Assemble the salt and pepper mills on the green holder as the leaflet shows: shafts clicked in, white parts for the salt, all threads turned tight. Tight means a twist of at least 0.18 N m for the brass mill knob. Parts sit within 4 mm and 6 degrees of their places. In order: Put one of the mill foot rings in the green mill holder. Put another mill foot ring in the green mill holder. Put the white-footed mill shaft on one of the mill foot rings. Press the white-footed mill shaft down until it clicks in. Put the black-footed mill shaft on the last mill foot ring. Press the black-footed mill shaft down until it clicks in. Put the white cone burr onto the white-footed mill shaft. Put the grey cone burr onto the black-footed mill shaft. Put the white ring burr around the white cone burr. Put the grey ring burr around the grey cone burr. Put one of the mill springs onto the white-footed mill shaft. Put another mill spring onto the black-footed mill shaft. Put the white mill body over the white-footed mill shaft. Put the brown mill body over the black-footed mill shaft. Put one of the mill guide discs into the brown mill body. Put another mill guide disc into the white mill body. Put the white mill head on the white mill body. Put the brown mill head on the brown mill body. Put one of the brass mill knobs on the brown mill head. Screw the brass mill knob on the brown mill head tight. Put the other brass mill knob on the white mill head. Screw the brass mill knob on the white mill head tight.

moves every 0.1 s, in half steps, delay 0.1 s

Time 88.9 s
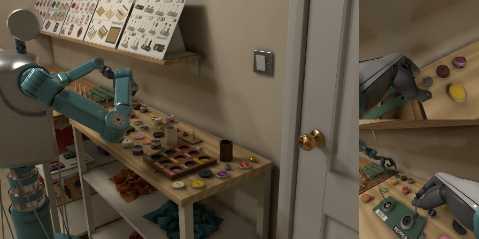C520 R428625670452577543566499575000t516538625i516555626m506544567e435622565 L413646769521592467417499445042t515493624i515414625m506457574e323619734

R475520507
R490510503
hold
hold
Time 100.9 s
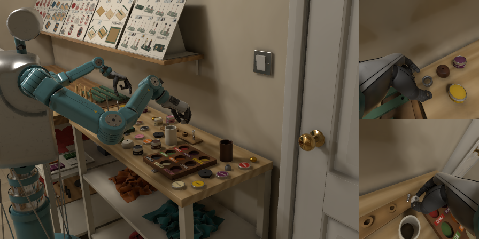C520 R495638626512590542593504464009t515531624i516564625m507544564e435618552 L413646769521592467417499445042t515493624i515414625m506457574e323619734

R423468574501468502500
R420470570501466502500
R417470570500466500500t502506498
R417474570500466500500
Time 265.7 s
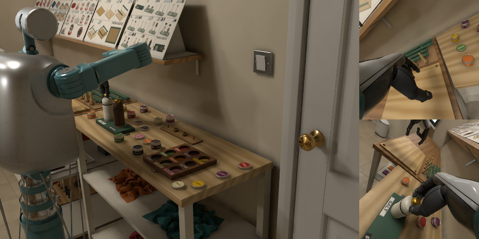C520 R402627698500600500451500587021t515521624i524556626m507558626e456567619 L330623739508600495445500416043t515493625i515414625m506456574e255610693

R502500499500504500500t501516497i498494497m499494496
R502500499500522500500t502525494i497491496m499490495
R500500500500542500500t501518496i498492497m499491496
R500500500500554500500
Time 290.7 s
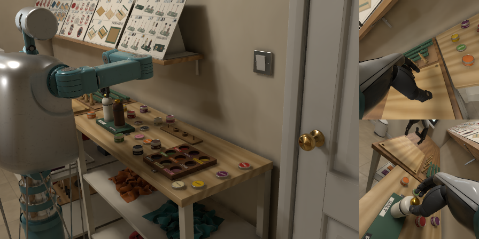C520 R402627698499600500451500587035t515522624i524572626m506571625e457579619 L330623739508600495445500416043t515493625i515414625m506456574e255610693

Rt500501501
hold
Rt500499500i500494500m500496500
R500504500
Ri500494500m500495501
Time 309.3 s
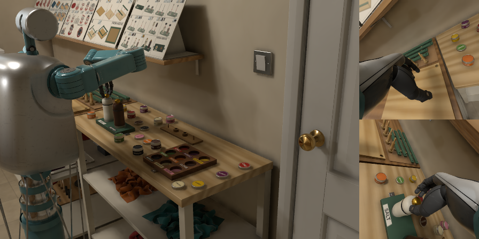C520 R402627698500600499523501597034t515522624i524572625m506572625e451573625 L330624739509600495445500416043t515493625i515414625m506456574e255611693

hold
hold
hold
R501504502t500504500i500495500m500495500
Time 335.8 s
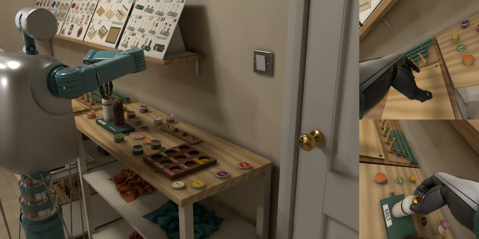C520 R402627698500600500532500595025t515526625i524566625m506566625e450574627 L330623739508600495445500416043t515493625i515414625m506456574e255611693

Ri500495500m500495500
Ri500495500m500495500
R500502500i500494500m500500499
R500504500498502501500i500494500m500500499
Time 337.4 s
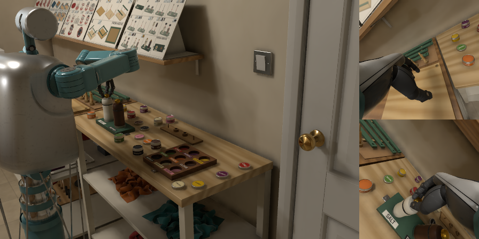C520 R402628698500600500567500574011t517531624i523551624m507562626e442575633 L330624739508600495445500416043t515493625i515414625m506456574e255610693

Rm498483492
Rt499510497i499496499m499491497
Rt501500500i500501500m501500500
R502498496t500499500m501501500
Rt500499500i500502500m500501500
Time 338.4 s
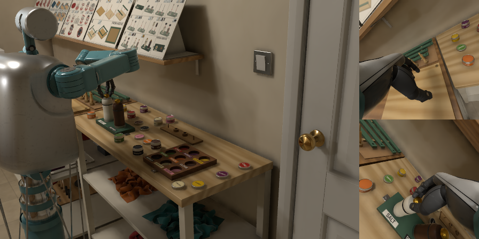C520 R402628698500600500568500574021t517526624i524557625m507567626e442574633 L330624739509600495445500416043t515493625i515414625m506456574e255611693

R500496500500466500500i499508500m500501500e524490482
R500500500500448500500t499501500i499500501
R500500500500444500500i500496501
R500498500500456500500
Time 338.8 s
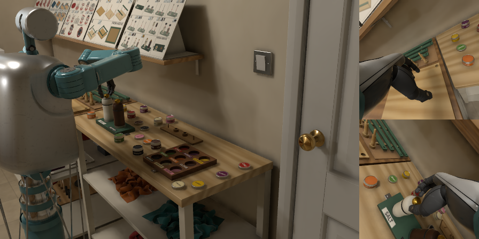C520 R402627698500600500551500586036t516522625i524574625m507572625e446573630 L330624739509600495445500416043t515493625i515414625m506456574e255611693

R500498500500478500500
hold
hold
hold
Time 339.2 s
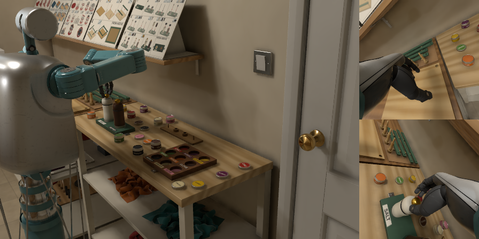C520 R402627698500600500532500595034t515523624i524571625m507572625e450574627 L330623739509600495445500416043t515493625i515414625m506456574e255611693

R500504500t500504500i500495500m500495500
hold
R500504500t500504500i500495500m500495500
Rt500504500i500495500m500495500
Rt500499500i500495500m500495500
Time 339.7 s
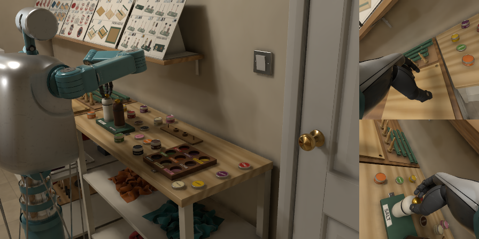C520 R402627698500600500532500595026t515526624i524567625m507567625e450574627 L330623739508600495445500416043t515493625i515414625m506456574e255611693

Ri500495500m500495500
R501500502i500494500m500494500
Ri500494500m500499500
R500502500i500494500
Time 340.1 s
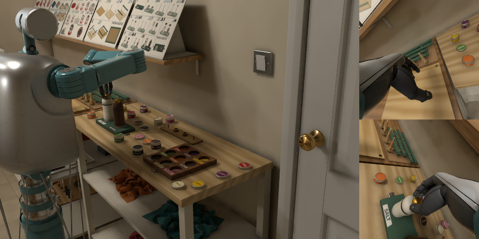C520 R402628698500600500533500595022t515525624i524560626m507562626e450574627 L330624739508600495445500416043t515493625i515414625m506456574e255611693

R499504498500502500500i500494500
R500504500500512500500i500494500
R500502500500526500500t500509498i499496498m499495498
R500500500500532500500t501514497i498495497m499492497
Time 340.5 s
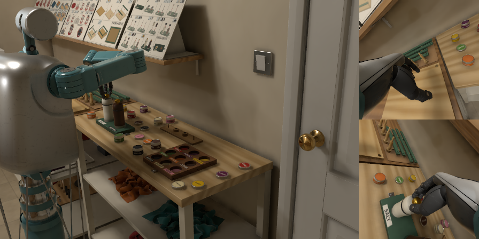C520 R402628698500600500536500593019t515524624i525554626m507562626e449575627 L330623739508600495445500416043t515493625i515414625m506456574e255611693

R500500500500534500500m499493497
R502500499500532500500t502513497i498495498m500492497e478492517
R502500499500528500500t503515496i498494497m500491496
R500500500500524500500t503517496i498493497m499490496
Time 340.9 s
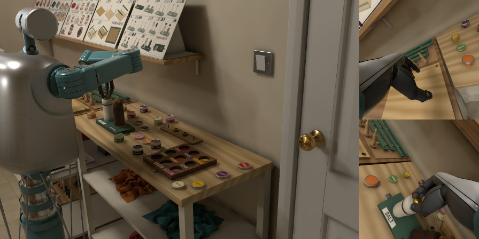C520 R402628698500600500557500582015t514527624i524553625m506562625e445574631 L330624739508600495445500416043t515493625i515414625m506456574e255611693

R499498498500520500500t503519494i498492496m499488495
Rt504521493i498491496m499487494
hold
Rt504522493i497490496m499485493
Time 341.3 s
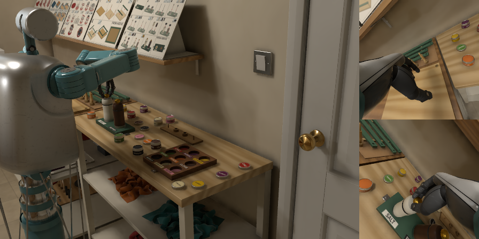C520 R402628698500600500567500574014t514528624i524553624m507562626e442574633 L330624739508600495445500416043t515493625i515414625m506456574e255611693

Rm499484493
hold
R502500499500508500500
R502500499500522500500
R500498497500530500500
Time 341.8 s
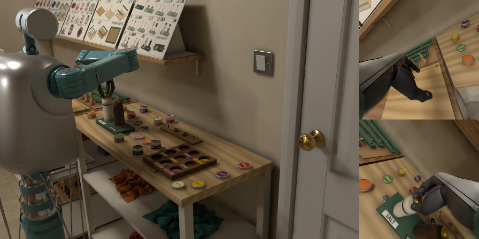C520 R402628698500600500570500571014t513529624i523553625m508562626e441574633 L330623739508600495445500416043t515493625i515414625m506456574e255611693

R500500497500530500500
R500500497498522501500t506522493i498490496
hold
hold
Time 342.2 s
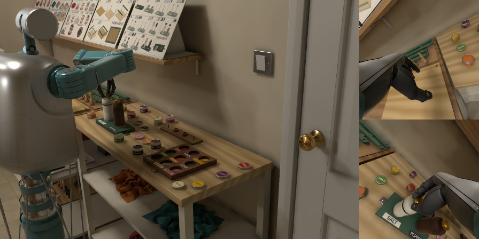C520 R402628698500600500582500558014t513529624i523553625m508562626e437575636 L330624739508600495445500416043t515493625i515414625m506456574e255611693

R498498497t505517495i498493497m498487495
Rt501506499i499498499m499496499
Rt500499500i500501500m500501500
Rt500499500i500501500
R499498498t500498500i500501500m501501500
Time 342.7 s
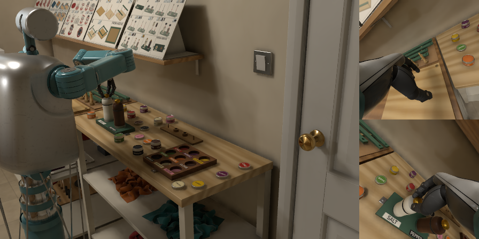C520 R402628698500600500582501557017t513528624i524555625m508564626e437575636 L330624739508600495445500416043t515493625i515414625m506456574e255611693

R500498497500500500500t500497500i499501500m500501500
R502496493t500494500i500507499m500504499
R503494490500494500500t501492500i500517499m499509498
R504496492500468500500t502495500i499519498m499509498
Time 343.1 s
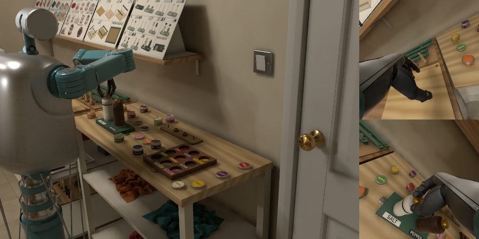C520 R402627698500600500582500558026t513523624i524561625m508568626e437575636 L330624739509600495445500416043t515493625i515414625m506456574e255611693

R502498496500438500500t502499500i499514499m499504499e547488467
R502500499500422500500i500503500m499500500
R500500500500420500500i500497502
R500500500500420500500i500496501
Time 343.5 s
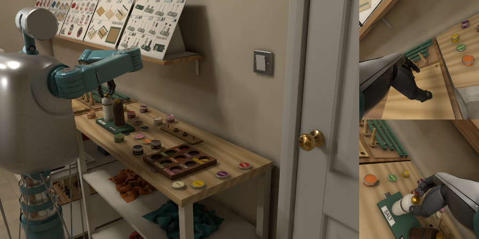C520 R402627697500600499549500587039t515521624i524575624m507574625e446573630 L330623739509600495445500416043t515493625i515414625m506456574e255611693

R500500500500420500500m500499501
R500500500498420501500e540506460
R500500500498418501500
R501498502501418502500
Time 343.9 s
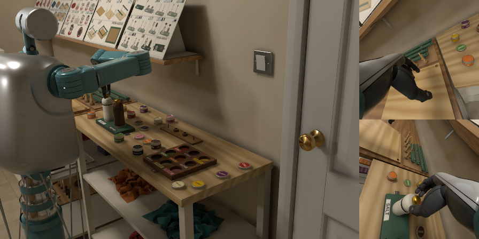C520 R402627697501600499493501600036t515521624i523572625m506573626e455575621 L330624739509600495445500416043t515493625i515414625m506456574e255611693

R501500502501424502500
R500500500501452502500
R500500500
hold
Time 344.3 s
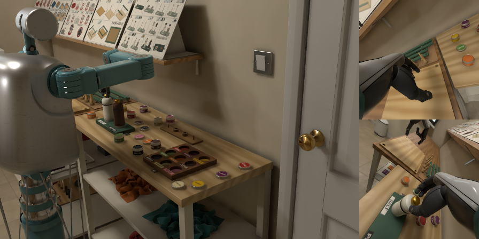C520 R402627697500600500451500587036t515521624i523572625m506572626e458579618 L330624739508600495445500416043t515493625i515414625m506456574e255611693

hold
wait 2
R502502499
hold
hold
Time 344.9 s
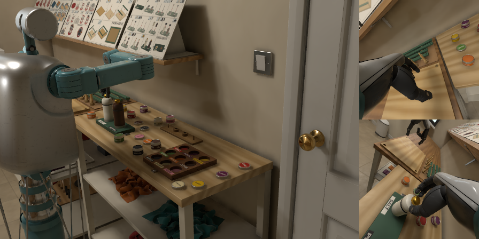C520 R403627697500600500451500587036t515521624i523572625m506572626e458579618 L330623739508600495445500416043t515493625i515414625m506456574e255611693

hold
R498502501t500503500i500496500m500494499
hold
R500502500t500503500i500496500
Rt500503500i500496500m500496500
Rt500503500i501496500m500496500
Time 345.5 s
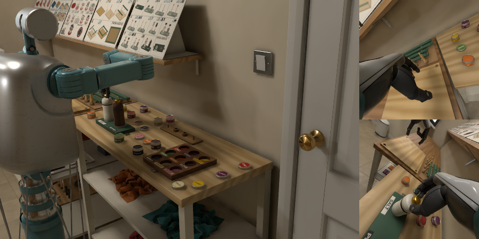C520 R402628697500600500451500587029t515523624i523568625m506567625e458579618 L330623739508600495445500416043t515493625i515414625m506456574e255611693

Rt500503500i500496500m500496500
Rt500503500i500496500m500496500
Rt500503500i500496500m500501500
Rt500504500i500495500
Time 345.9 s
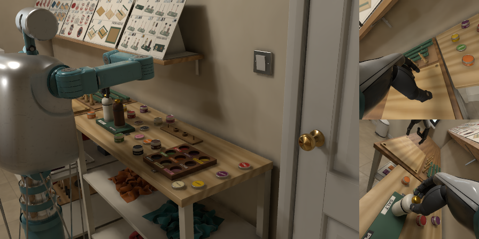C520 R402628697500600500451500587022t515526624i524564625m506564625e458579618 L330624739508600495445500416043t515493625i515414625m506456574e255611693

R500500500499502498500t499500500i500499500m500499500
R500500500499520498500t500508498i499496498m500494498
R500502500500540500500t501515496i499493497m500491497
R500500500502550499500t502516496
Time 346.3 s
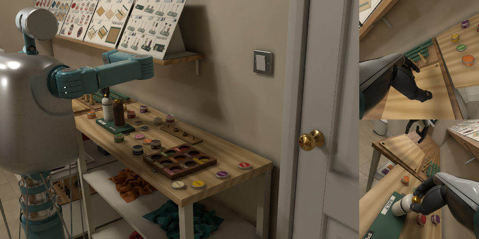C520 R402628697500600499456501590020t515528624i524562625m506564625e458579619 L330624739508600495445500416043t515493625i515414625m506456574e255611693

R503500500502552499500t503516496i499493498m499491497
R501500502500552500500m499490496e485484516
R500500500500550500500t505518495i498492498m499489496
R501500502500538500500t506520493i498491497m499488495
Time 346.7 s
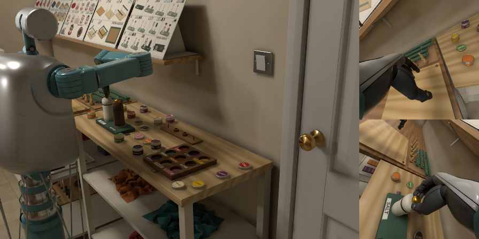C520 R402628697500600500491500600017t513530624i524560625m506563625e456576620 L330624739508600495445500416043t515493625i515414625m506456574e255611693

R503500500500526500500t507521493m499487495
R502500499500520500500i498491497
R502500499500518500500
R500500500500492500500
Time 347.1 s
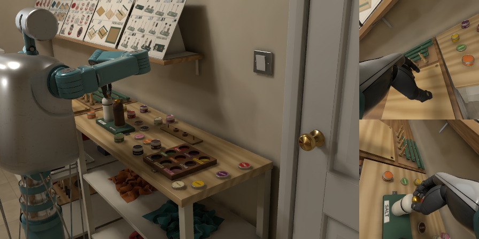C520 R403628697500600500513500599016t513530624i524560625m506563625e454575623 L330623739508600495445500416043t515493625i515414625m506456574e255611693

hold
hold
hold
hold
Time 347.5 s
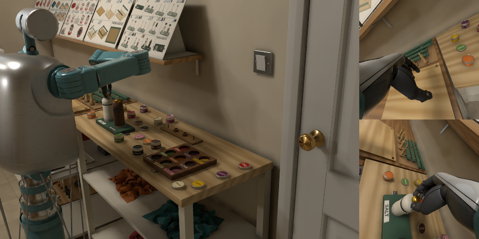C520 R403628697500600500510500600016t515530624i524560625m506562625e454575622 L330623739508600495445500416043t515493625i515414625m506456574e255611693

Rt503511497i499495498m500494498
R500498500t500501500i500500501m500499500
Rt500499500i500501500m500501500
Rt500499500i500501500m500501500
Rt500498499i500502499m500502499
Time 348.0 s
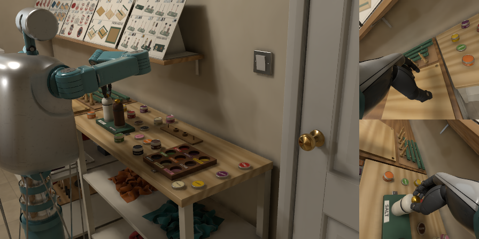C520 R403627697500600500510500600019t514528624i525562626m506564626e454575622 L330624739508600495445500416043t515493625i515414625m506456574e255611693

Rt501498500i500503500m500502500
Rt501492500i500511500m500509500
R500498500t501489500i499513500m500512500
R500486500t500492500
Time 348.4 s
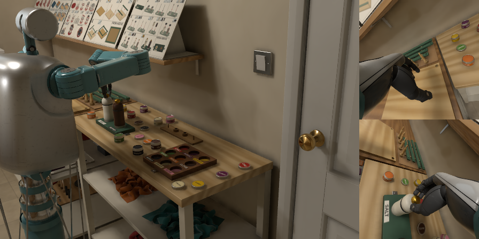C520 R403627697500600500510500600027t515525624i525566625m506567626e454575622 L330623739508600495445500416043t515493625i515414625m506456574e255611693

R500474500
R500470500
R500474500
R500484500
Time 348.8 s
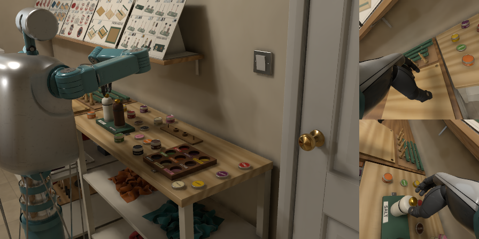C520 R403623697500600500510500600045t515517624i524576625m506577625e454573622 L330623739508600495445500416043t515493625i515414625m506456574e255611693

R498494501
hold
hold
hold
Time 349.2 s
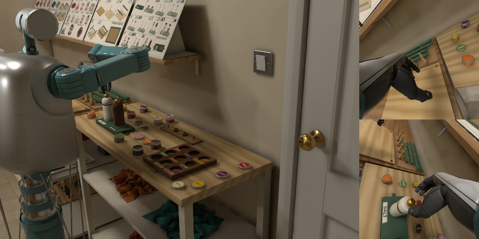C520 R402621697500600500510500600045t515517624i524576625m506577625e454572622 L330623739508600495445500416043t515493625i515414625m506456574e255611693

hold
hold
R497500500
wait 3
R500500500500494500500
R500498500500486500500
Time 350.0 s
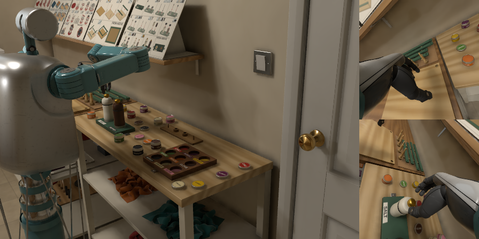C520 R402621697500600500510500600045t515517624i524576625m506577625e454572622 L330623739508600495445500416043t515493625i515414625m506456574e255611693

R503500500500476500500
R503500500500470500500
R502500499501466502500e514502485
R500500500500464503500
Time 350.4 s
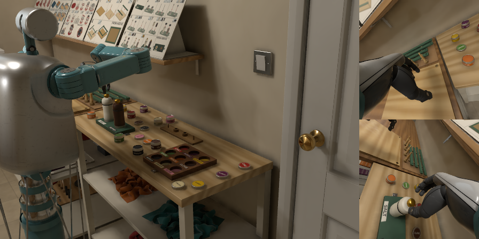C520 R402621697500600500494500600045t515517624i524576625m506577625e456573621 L330623739508600495445500416043t515493625i515414625m506456574e255611693

R502500499500464500500
R502500499500464500500
R500500500500466500500
R501500502500470500500
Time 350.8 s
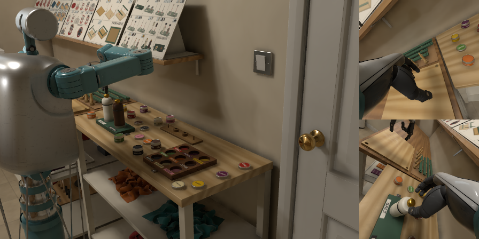C520 R402621697500600500468500595045t515517624i524576625m506577625e458574618 L330624739508600495445500416043t515493625i515414625m506456574e255611693

R500500500500476500500
R502500499500484500500
R500500500500492500500
hold
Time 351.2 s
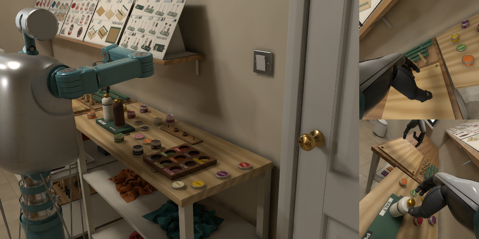C520 R402621697500600500452500588045t515517624i524576625m506577625e458577618 L330624739508600495445500416043t515493625i515414625m506456574e255611693

hold
hold
R502514499t500501500
R502526499t500507500i500497500m500497499
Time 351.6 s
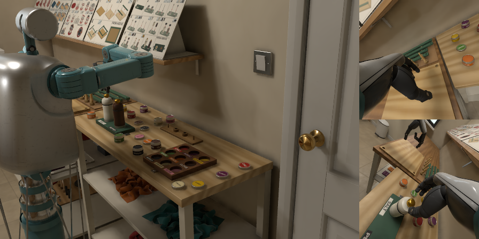C520 R402621697500600500451500587045t515517624i524576625m506577625e458577618 L330623739508600495445500416043t515493625i515414625m506456574e255611693

R500530500t500502500i500498500m501498500
R500524500t500504500i500498500m500498500
R499516498t501512498i499494499m500493499
R500506500t500501500i500499500m500499500
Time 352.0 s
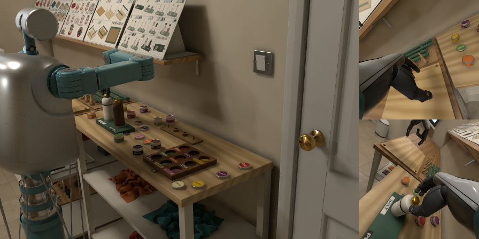C520 R403627697500600500451500587038t515521624i524574625m506575625e458580618 L330624739508600495445500416043t515493625i515414625m506456574e255611693

Rt500497500
Rm500502501
hold
Rt500503500i500496500m500495500
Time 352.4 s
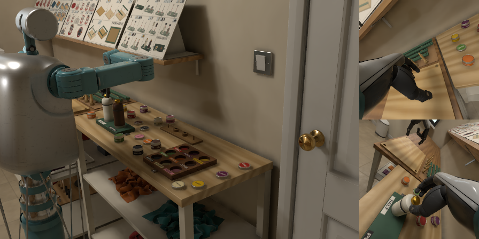C520 R403627697500600500451500587037t515521624i524573625m506574625e458580618 L330623739508600495445500416043t515493625i515414625m506456574e255611693

R500502500
Ri500496501m500495500
Rt500503500i500496500m500495500
R500502500i500495500m500495500
